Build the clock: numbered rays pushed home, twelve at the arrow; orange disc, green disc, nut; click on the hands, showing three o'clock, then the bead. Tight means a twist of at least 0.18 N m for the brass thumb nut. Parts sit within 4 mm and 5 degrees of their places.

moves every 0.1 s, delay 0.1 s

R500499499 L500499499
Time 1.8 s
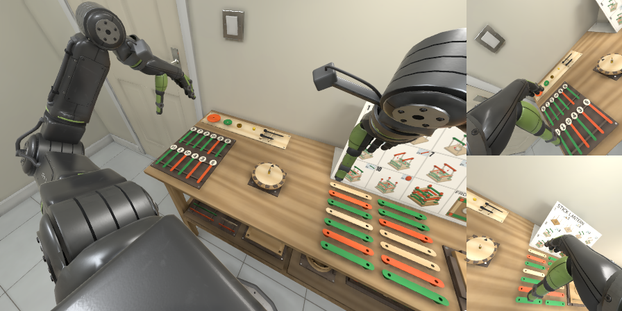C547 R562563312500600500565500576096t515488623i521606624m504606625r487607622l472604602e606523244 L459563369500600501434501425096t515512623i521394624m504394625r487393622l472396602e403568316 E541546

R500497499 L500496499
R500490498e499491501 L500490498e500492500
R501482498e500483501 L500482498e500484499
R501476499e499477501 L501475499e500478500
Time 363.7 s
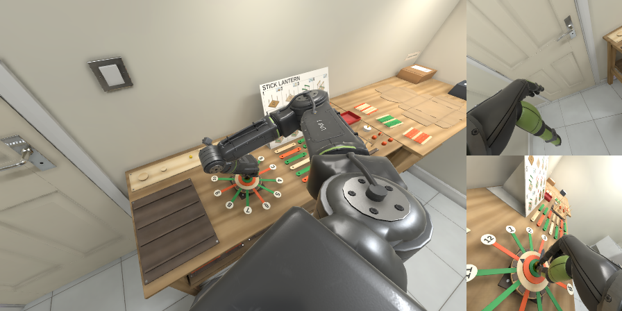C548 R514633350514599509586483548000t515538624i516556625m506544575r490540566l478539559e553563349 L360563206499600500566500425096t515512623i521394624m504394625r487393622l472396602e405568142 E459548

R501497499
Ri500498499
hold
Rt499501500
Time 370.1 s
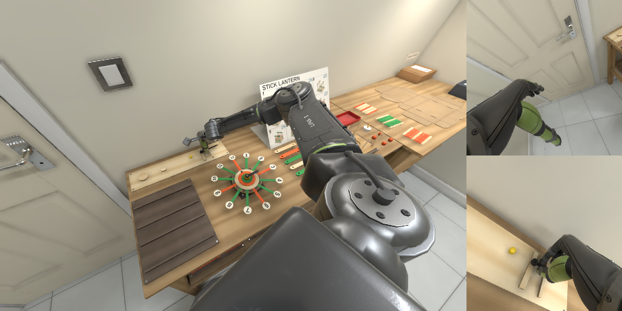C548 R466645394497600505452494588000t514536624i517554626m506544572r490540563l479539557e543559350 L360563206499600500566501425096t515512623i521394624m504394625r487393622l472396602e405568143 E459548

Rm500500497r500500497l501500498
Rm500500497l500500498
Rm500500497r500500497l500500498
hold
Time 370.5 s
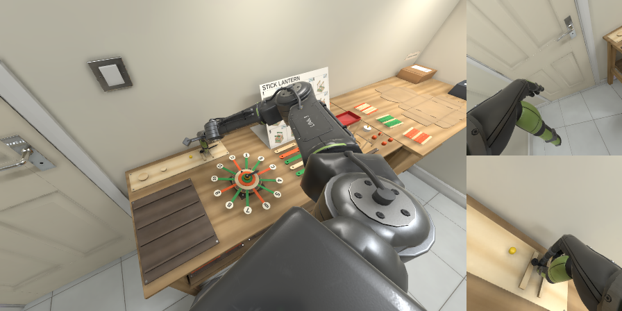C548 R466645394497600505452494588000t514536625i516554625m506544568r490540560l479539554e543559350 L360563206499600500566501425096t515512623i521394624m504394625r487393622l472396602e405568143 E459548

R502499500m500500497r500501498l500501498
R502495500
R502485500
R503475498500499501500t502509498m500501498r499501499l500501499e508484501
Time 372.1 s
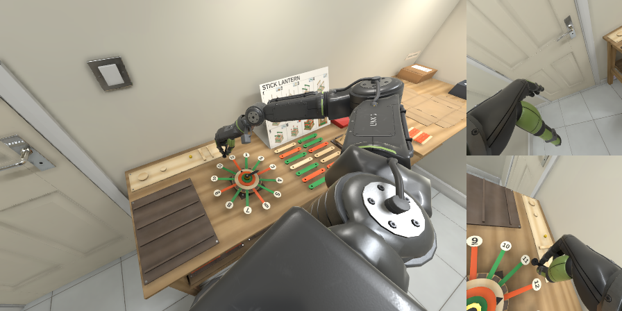C548 R495626370495600501401495510000t515536625i516554625m506545565r490541558l478541552e584552338 L360563206499600500566501425096t515512623i521394624m504394625r487393622l472396602e405568143 E459548

R533499471500467500500
R535499468500463501500
R530500473500468501500
R522503481499477501500
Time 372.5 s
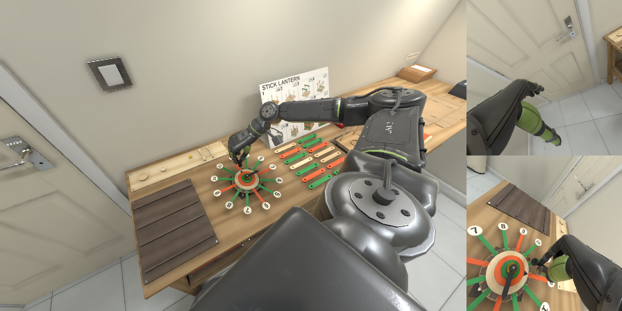C548 R509626358494600499408494461000t515536625i516554625m506545565r490541558l478541552e591553333 L360563206499600500566501425096t515512623i521394624m504394625r487393622l472396602e405568143 E459548

R512505490499488500500
R505508495500495499500
R502507499500498499500
R501504500
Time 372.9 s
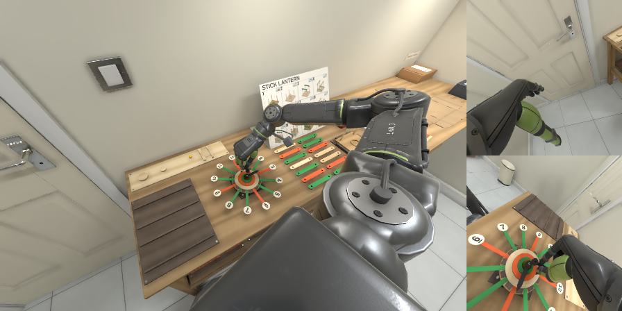C548 R512629355494600498413494451000t515536625i516554625m506545565r490541558l478541552e591554332 L360563206499600500566501425096t515512623i521394624m504394625r487393622l472396602e405568143 E459548

hold
hold
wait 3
R500500500500502500500
R500500499500504500500
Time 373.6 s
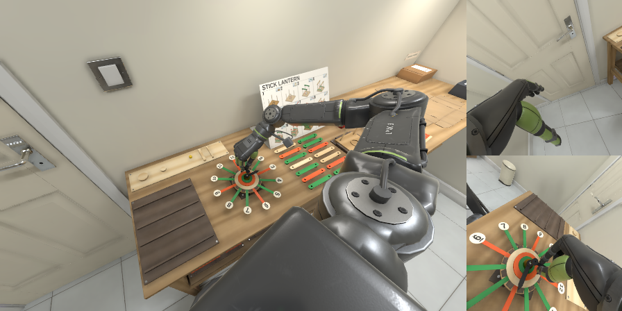C548 R512630355494600498413494451000t515536625i516554625m506545565r490541558l478541552e591554333 L360563206499600500566501425096t515512623i521394624m504394625r487393622l472396602e405568143 E459548

R500501498500505500500
R500502498500505500500
R500501499500504500500
R501500500
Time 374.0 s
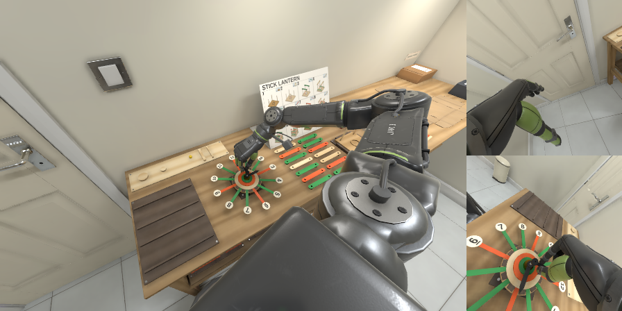C548 R512631354495600498410494458000t515536625i516554625m506545565r490541558l478541552e592554332 L360563206499600500566501425096t515512623i521394624m504394625r487393622l472396602e405568143 E459548

hold
R500500500
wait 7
R501500500
hold
R501502500
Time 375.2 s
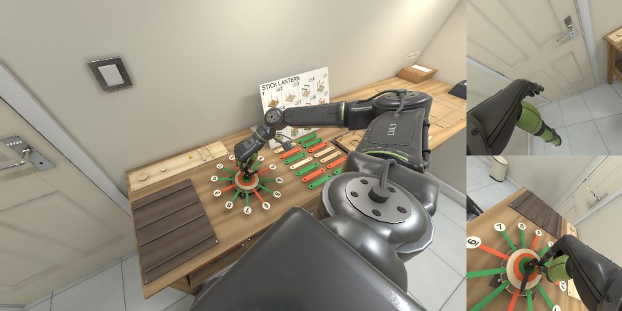C548 R512631354495600498409494458000t515536625i516554625m506545565r490541558l478541552e592554332 L360563206499600500566501425096t515512623i521394624m504394625r487393622l472396602e405568143 E459548

R500503500
R500502500
hold
hold
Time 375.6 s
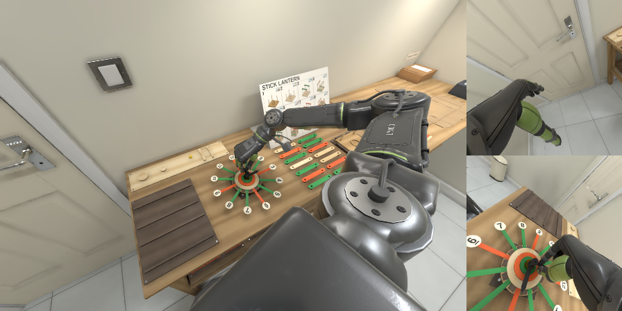C548 R512632355494600498409494458000t515536625i516554625m506545565r490541558l478541552e592554332 L360563206499600500566501425096t515512623i521394624m504394625r487393622l472396602e405568143 E459548

hold
hold
hold
hold
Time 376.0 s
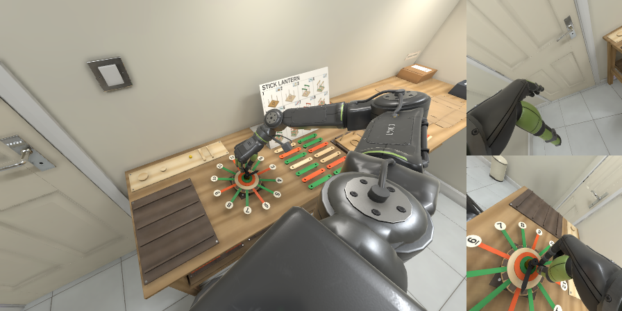C548 R512632355494600498409494458000t515536625i516554625m506545565r490541558l478541552e592554332 L360563206499600500566501425096t515512623i521394624m504394625r487393622l472396602e405568143 E459548

R500501500
R501503500
R501503500
R500503500
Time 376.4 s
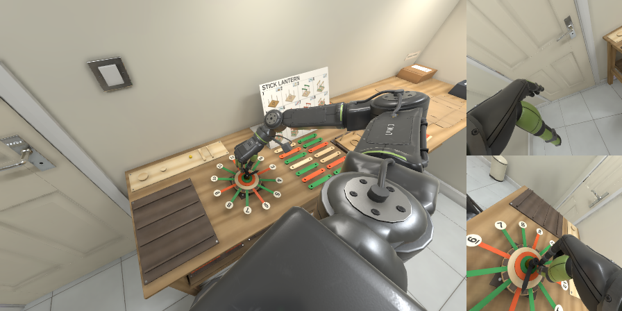C548 R512633355494600498409494458000t515536625i516554625m506545565r490541558l478541552e592554332 L360563206499600500566501425096t515512623i521394624m504394625r487393622l472396602e405568143 E459548

hold
hold
Rt501510497i501493498r500501499
Rt501507498i501495499
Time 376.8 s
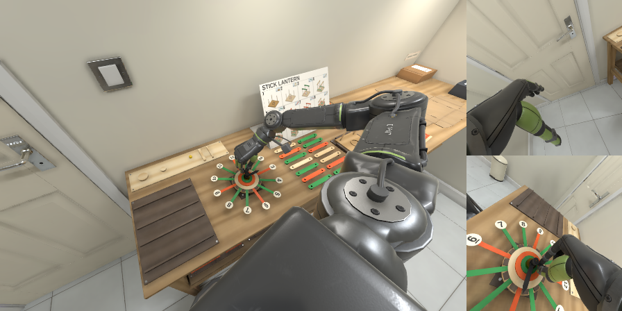C548 R512633355495600498409494458000t515537625i516554626m506545564r490542557l478541552e592554332 L360563206499600500566501425096t515512623i521394624m504394625r487393622l472396602e405568143 E459548

Rt500502499i500498499r500501500
Rt500498500i500500499r500499501
Rt500496500i500503499
Rt500495500i499505500
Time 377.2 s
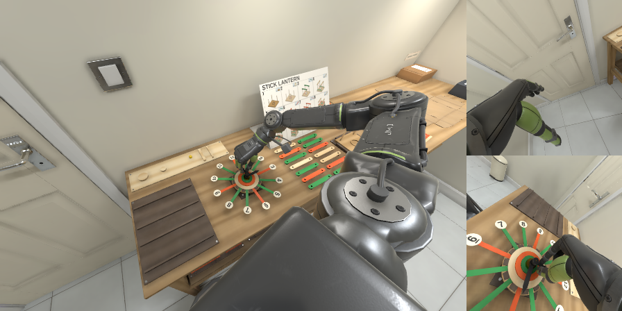C548 R512634355494600498409494458001t515534625i516555625m506545564r490541558l478541552e592554332 L360563206499600500566501425096t515512623i521394624m504394625r487393622l472396602e405568143 E459548

Rt500493499i499510500m500500502r500500502l500500502
Rt500496499i499507500m500497505r500500502l500500503
Rt500499500m500499504r500499506l500499503
Rl500499502
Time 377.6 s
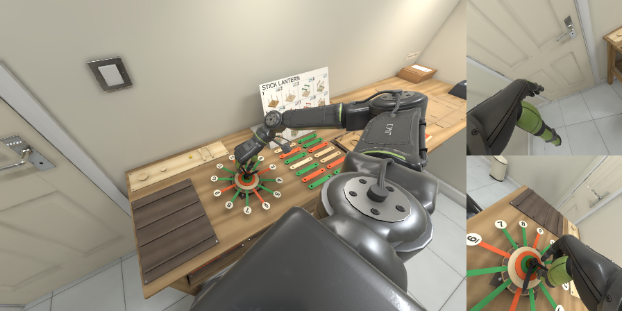C548 R512634355494600498409494458009t515529624i515563625m506543568r490541561l478541555e592554332 L360563206499600500566501425096t515512623i521394624m504394625r487393622l472396602e405568143 E459548

Rm500500502r500500504l501498504
Rm500500502r500500502
R501498499m500500502r500500502
R501495499m500500502l500500502
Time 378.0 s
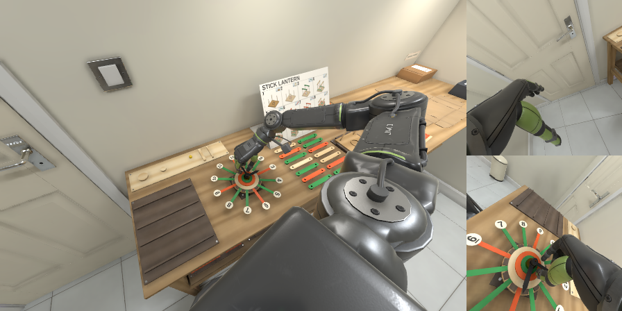C548 R512633354495600498409494458009t515530625i515564625m506543571r490540566l479539559e592554332 L360563206499600500566501425096t515512623i521394624m504394625r487393622l472396602e405568143 E459548

R500490500m500500502
R500487500500501500500m500500502
R501489499500506500500m500500502
R501493498500512500500m500500502
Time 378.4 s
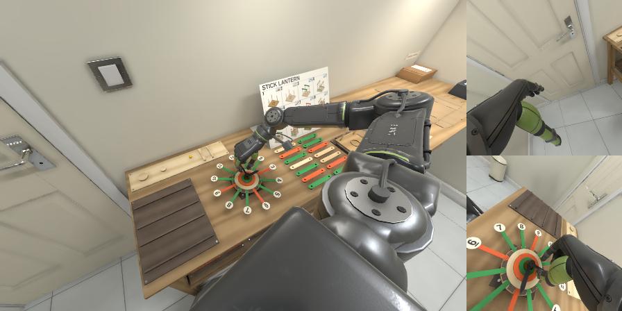C548 R512629354495600499408494462009t515530625i515564625m506543573r490540566l478539560e594553330 L360563206499600500566501425096t515512623i521394624m504394625r487393622l472396602e405568143 E459548

R502497497500522499500
R503499497500531499500t500506499i500496500m500501501
R503499497500531500500
R502499496500527500500t500506500
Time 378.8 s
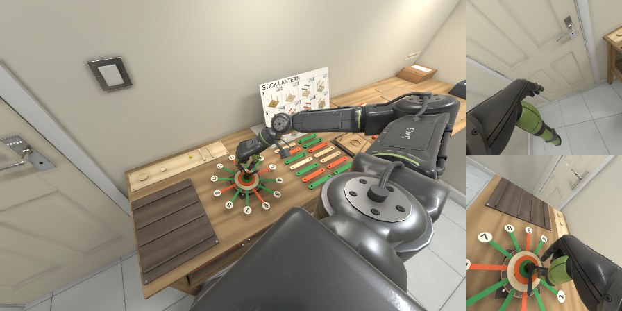C548 R513629354496600501400496500004t515534624i515561625m507544574r490540566l478539560e600552324 L360563206499600500566501425096t515512623i521394624m504394625r487393622l472396602e405568143 E459548

R501499497500525500500t500504500i500496500
R501499497500525500500i500496500
R501499497499525500500t500501500i500497500
R502500497499524500500t501505499i501496499m500500499r500500499l501500499
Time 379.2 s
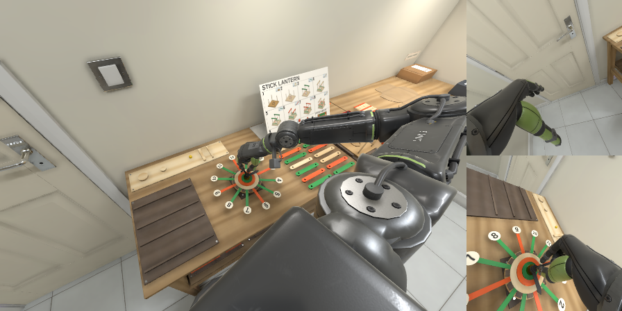C548 R514629352496600502407496537000t515537624i516557625m507544574r490540566l478539560e603550320 L360563206499600500566501425096t515512623i521394624m504394625r487393622l472396602e405568143 E459548

R502500498500525500500t500500499i500499500m499500500r500501500l501500500e503505496 Le500499500
R501500498501526500500t501504499i501496499m500500499r500500499l500500499
R501500498501530500500t500505498i501495498m500500497r500500497l500500497
R502500498500532500500i501495498r500500497l501500497
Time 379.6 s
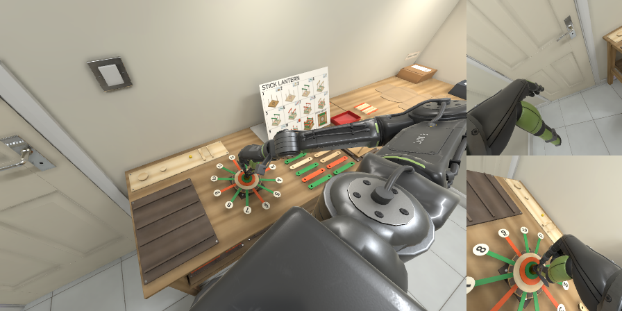C548 R514629351497600504429495571000t516541623i517554624m506544573r490540565l479539559e603552320 L360563206499600500566501425096t515512623i521394624m504394625r487393622l472396602e405568143 E459548

R501499499501526500500m500500497r500500497
R501500500501516500500t500500501i499500500m500500497r500500497l501501498
R501502500500508500500t500500501m500500497
R501504500r500501498l500501499
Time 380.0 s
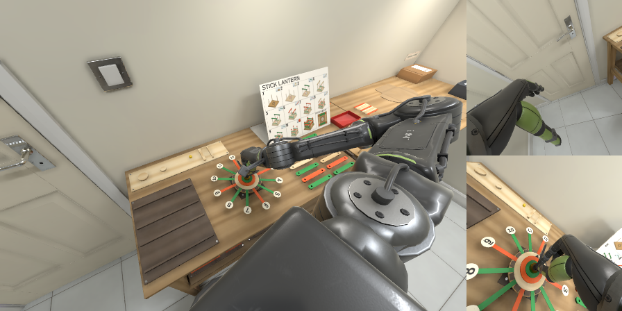C548 R515629351498600505451494587000t515541624i516554624m506544569r490540561l479540555e600553324 L360563206499600500566501425096t515512623i521394624m504394625r487393622l472396602e405568143 E459548

R501504500t500498500i500503501m500499505r500500505l500499504
Rt500497500i500502501
R500501500m500500505
hold
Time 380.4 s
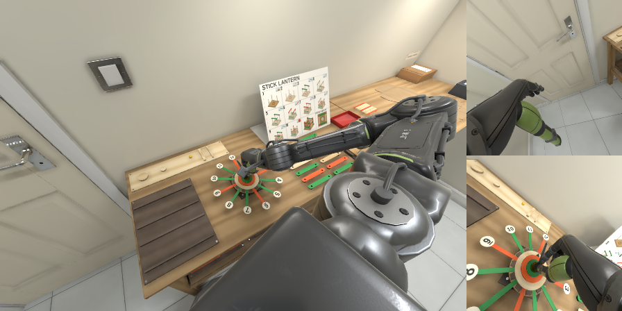C548 R515630351498600505451494587000t515538624i516556625m506543574r490540566l479539559e599553325 L360563206499600500566501425096t515512623i521394624m504394625r487393622l472396602e405568143 E459548

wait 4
R500500500
R500502499501501501500
R500503499502501501500
R500502499
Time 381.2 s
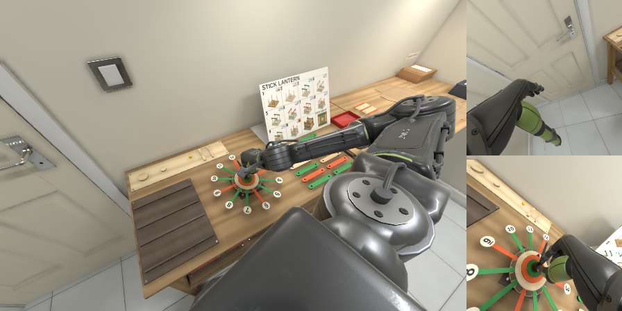C548 R515631351497600506452493587000t515538624i516556625m506544574r490540566l479539559e599553326 L360563206499600500566501425096t515512623i521394624m504394625r487393622l472396602e405568143 E459548

Rt500502499i500497499
Rt501506498i501493498m500500497r500500497l500501498
R500502500l501500497
Rm500500497r500500497
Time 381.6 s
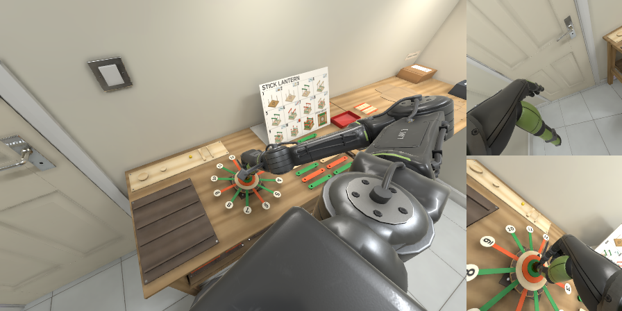C548 R515631351497600507452492587000t515541623i516555625m506544573r490540564l479539558e599553326 L360563206499600500566501425096t515512623i521394624m504394625r487393622l472396602e405568143 E459548

R501501499500500500500m500500497r500500497l500500498
Rm500500497r500500497l500500498
Rm500500497l500500498
Rm500500497r500500497l500501498
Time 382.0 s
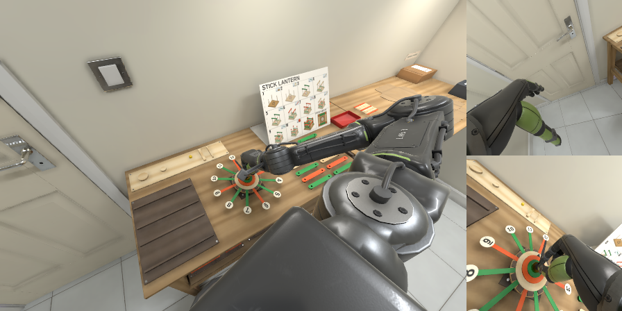C548 R515631351497600508452492587000t515541623i517554625m506544568r490540561l479539555e599553326 L360563206499600500566501425096t515512623i521394624m504394625r487393622l472396602e405568143 E459548

Rm500500497r500501498l500501498
Rm500500497
R501502499499501500500m500501498r500501499l500501499
hold
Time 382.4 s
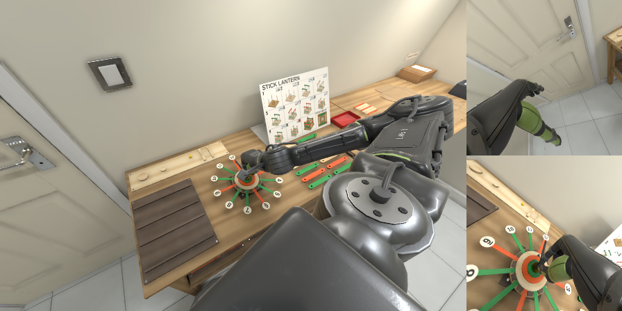C548 R515631351497600508453492588000t515541623i517554625m507544565r490541559l479540553e599553326 L360563206499600500566501425096t515512623i521394624m504394625r487393622l472396602e405568143 E459548

R500501499500503500500
R500501499500504500500r499501499
R501502500499503500500
R501501500499502500500
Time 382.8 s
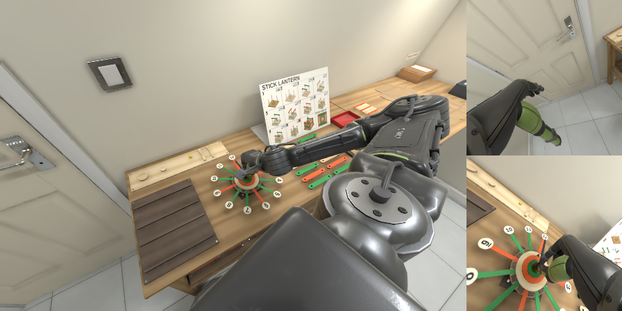C548 R514631351497600508456492590000t515541623i517554625m507545565r490542558l478541553e598553327 L360563206499600500566501425096t515512623i521394624m504394625r487393622l472396602e405568143 E459548

hold
hold
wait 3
R501502499500501500500
hold
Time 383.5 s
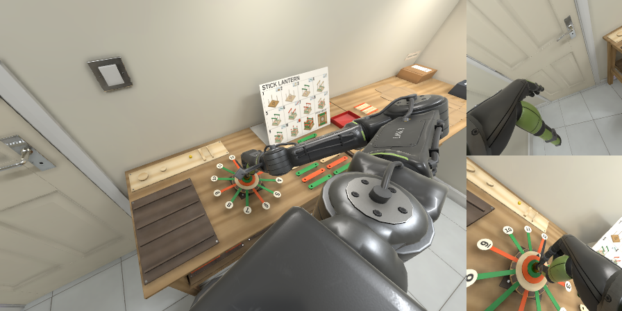C548 R515631351497600508457492590000t515541623i517554625m507545565r490542558l478541553e598554327 L360563206499600500566501425096t515512623i521394624m504394625r487393622l472396602e405568143 E459548

R501501499499502499500
R500501499499503499500
hold
R501502499500501500500
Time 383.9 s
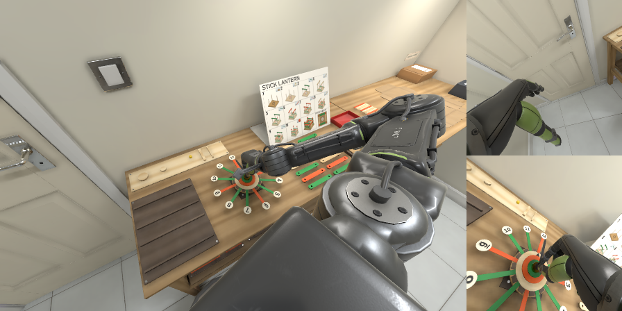C548 R514631350497600508460492591000t515541623i517554625m507545565r490542558l478541553e597554328 L360563206499600500566501425096t515512623i521394624m504394625r487393622l472396602e405568143 E459548

hold
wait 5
R501503500
R501505500
R501507499
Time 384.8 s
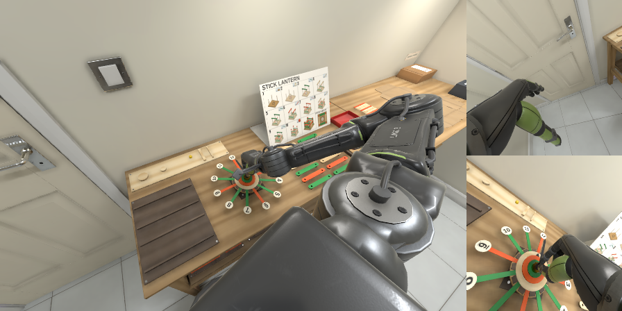C548 R514631351497600508461491591000t515541623i517554625m507545565r490542558l478541553e596554328 L360563206499600500566501425096t515512623i521394624m504394625r487393622l472396602e405568143 E459548

R501509499
R502511500
hold
R502511500
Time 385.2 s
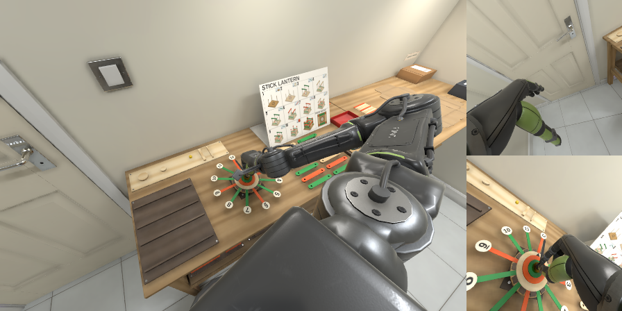C548 R514632351497600509461490591000t514542622i516555625m507545565r490542558l478541553e596554329 L360563206499600501566501425096t515512623i521394624m504394625r487393622l472396602e405568143 E459548

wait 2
R502509500
R502507500
R501503500
R501499500
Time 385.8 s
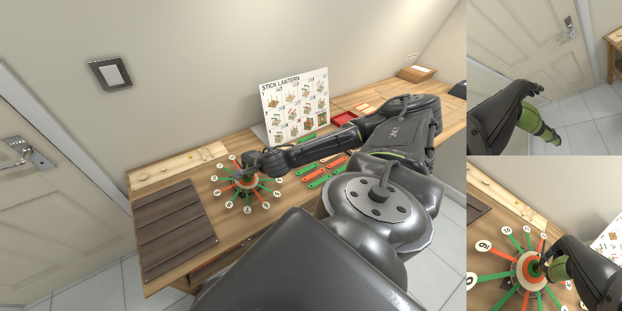C548 R514632351497600509461491592000t514542622i516555625m507545565r490542558l478541553e596554329 L360563206499600500566501425096t515512623i521394624m504394625r487393622l472396602e405568143 E459548

R501498500
R501497499
R501497499
hold
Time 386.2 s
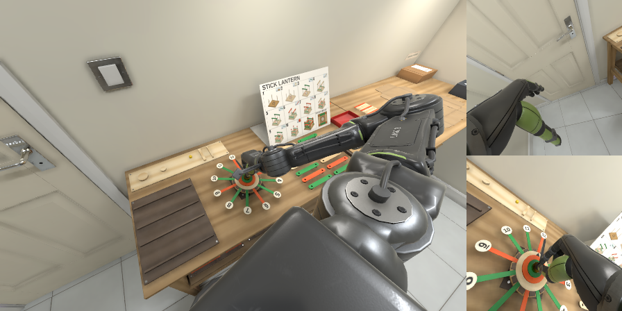C548 R515631350497600508461492592000t515541623i517554625m507545565r490542558l478541553e597554328 L360563206499600500566501425096t515512623i521394624m504394625r487393622l472396602e405568143 E459548

hold
hold
Rt499496502i499503501m500499506r500499505l500499504
hold
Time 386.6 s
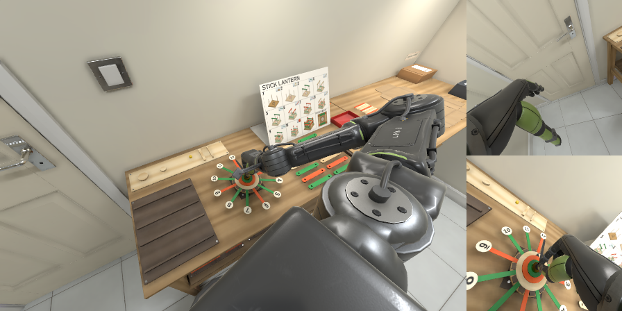C548 R515631350497600508461492592000t515541623i517553625m507544566r490542559l478541553e597554328 L360563206499600500566501425096t515512623i521394624m504394625r487393622l472396602e405568143 E459548

hold
Ri500501500m500500502r500500502l500500502
Ri500501500m500500502r500500502
Rm500500502l501500502
Rm500500502r500500502
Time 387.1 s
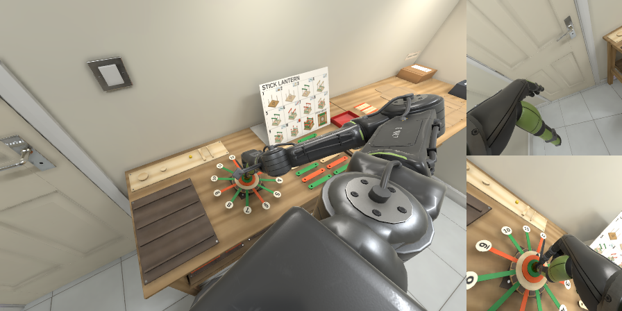C548 R515631350497600508461492592000t515538624i516556626m507544572r490541564l478540558e597554328 L360563206499600500566501425096t515512623i521394624m504394625r487393622l472396602e405568143 E459548

R500500501m500500502r500500502
Rl500499501
Ri500499500r500499501
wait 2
R500499500t500489500i499511500l501500500
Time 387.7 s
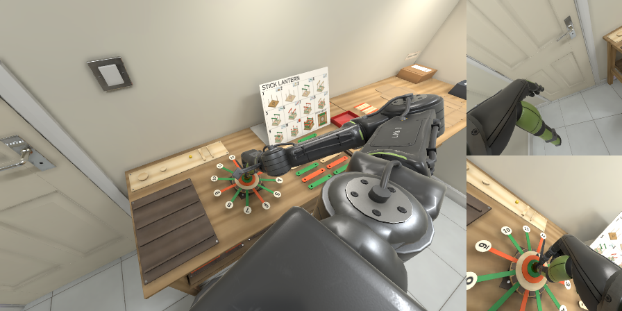C548 R515631350497600508461492592000t515538624i516556626m507544574r490540566l478539559e597554328 L360563206499600500566501425096t515512623i521394624m504394625r487393622l472396602e405568143 E459548

hold
Ri499509500
hold
hold
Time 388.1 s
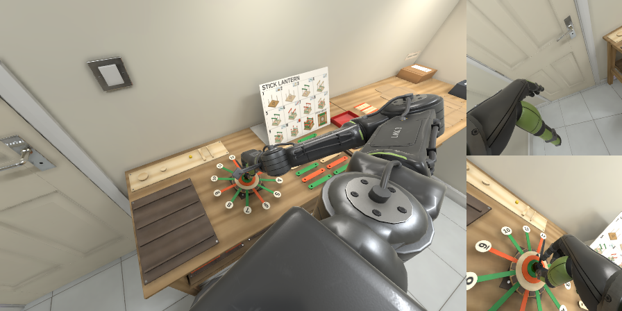C548 R515631350497600508461492592013t515527624i515566626m507544574r490540566l479539559e597554328 L360563206499600500566501425096t515512623i521394624m504394625r487393622l472396602e405568143 E459548

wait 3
R500498500
R500496500
R500493501
R498491502
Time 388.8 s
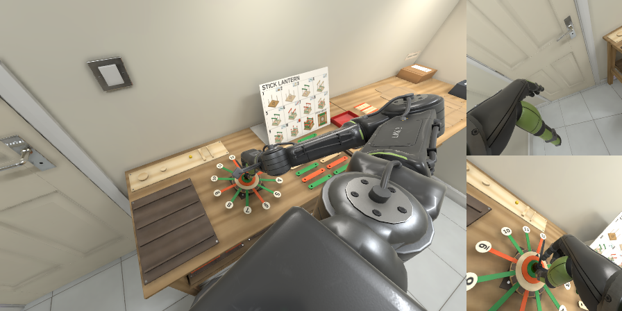C548 R515629351498600508461492592013t515527624i515566626m507544574r490540566l479539559e597553327 L360563206499600500566501425096t515512623i521394624m504394625r487393622l472396602e405568143 E459548

R490491505499499501500
R480495511499497500500
R467499519499496499500e470501527
R455501525499495499500e457498534
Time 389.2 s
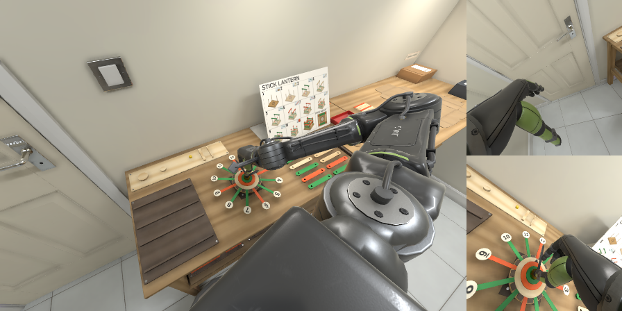C548 R508627354497600507458493591013t515527624i515566626m507544574r490540566l479539559e590554334 L360563206499600500566501425096t515512623i521394624m504394625r487393622l472396602e405568143 E459548

R448500529499493499500e453497532
R444499532499493499500e448498529
R443499532499493500500e447498524
R442499532499492500500e445495520
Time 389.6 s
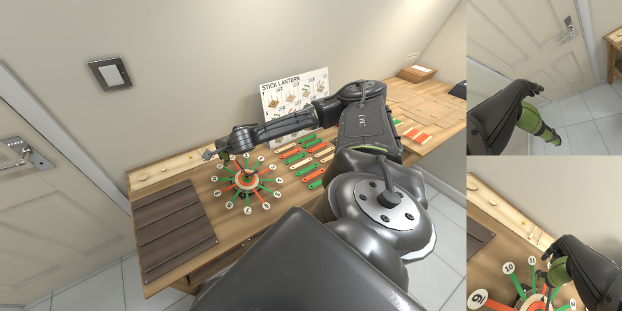C548 R485627366499600504449496586013t515527624i515566626m507544574r490540566l479539559e568553346 L360563206499600500566500425096t515512623i521394624m504394625r487393622l472396602e405568142 E459548

R444503531499493500500
R447510530499493500500
R454517526499494500500
R465522520499495500500
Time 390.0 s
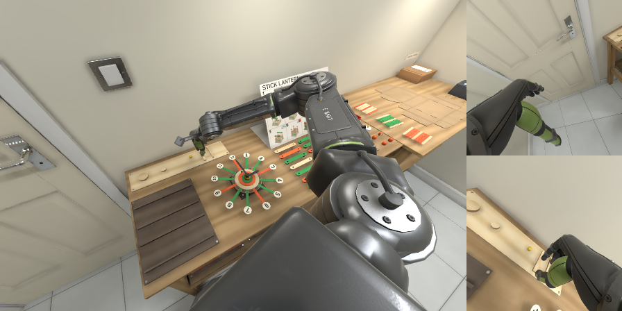C548 R458631380500600501439499580013t515527624i515566626m507544574r490540566l479539559e544554351 L360563206499600500566501425096t515512623i521394624m504394625r487393622l472396602e406568142 E459548

R478519514
R491512507
R498506503
R501502501
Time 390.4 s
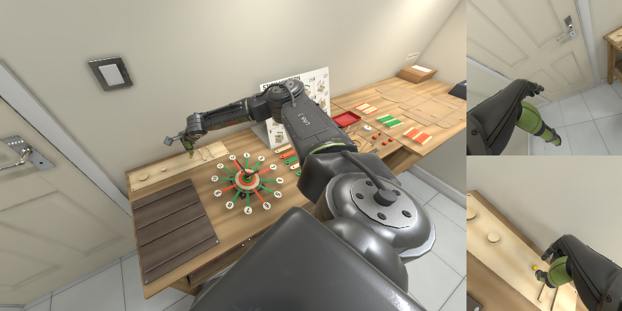C548 R451637383500600500438500578013t515527624i515566626m507544574r490540566l479539559e536558350 L361563206499600500566501425096t515512623i521394624m504394625r487393622l472396602e406568142 E459548

R502501500500499500500
hold
hold
hold
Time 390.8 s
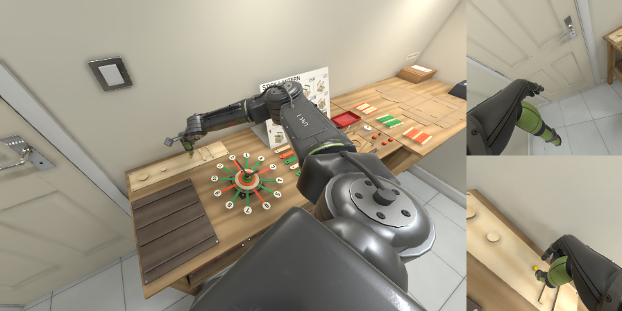C548 R451638384499600500437500578013t515527624i515566626m507544574r490540566l479539559e536558350 L360563206500600500566501425096t515512623i521394624m504394625r487393622l472396602e406568142 E459548

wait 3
R502498500
Re500496500
hold
R501499499
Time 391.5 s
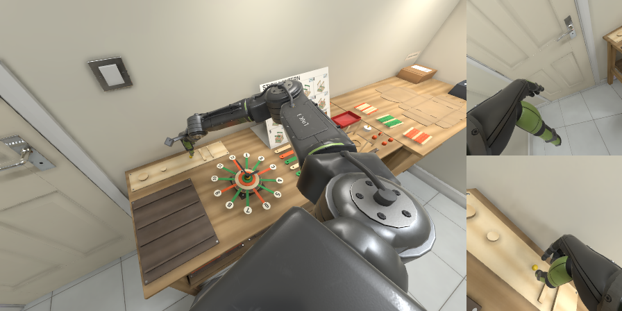C548 R451638384500600500437500578013t515527624i515566626m507544574r490540566l479539559e536557350 L360563206499600500566501425096t515512623i521394624m504394625r487393622l472396602e406568142 E459548

hold
hold
R501501500
R501503501
R501507500
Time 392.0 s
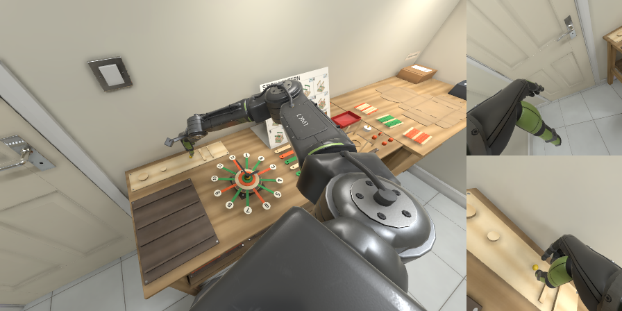C548 R451638384500600500437500578013t515527624i515566626m507544574r490540566l479539559e536558350 L360563206499600500566501425096t515512623i521394624m504394625r487393622l472396602e406568142 E459548

R501511500
R501514500
R502513500
R502509500
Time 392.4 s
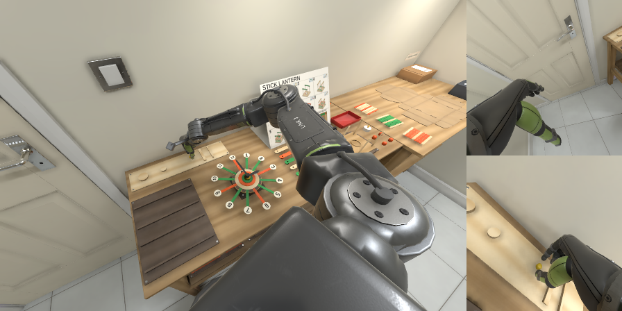C548 R451644384500600500437500578013t515527624i515566626m507544574r490540566l479539559e534561350 L360563206500600500566501425096t515512623i521394624m504394625r487393622l472396602e406568142 E459548

R501504500
hold
hold
Rt500506500i500495500
hold
